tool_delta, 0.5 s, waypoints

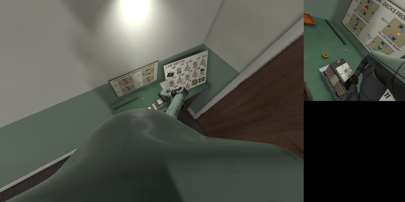R 113 894 472, -3 100 1, -80 -3 60, 14, tips 22 33 128, 23 78 131, 8 54 76, -14 52 68. Camera 965, 0 89 45, 100 0 0

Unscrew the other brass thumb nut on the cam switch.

R501498500500497581499t500501500i500502499m500499511r500497510
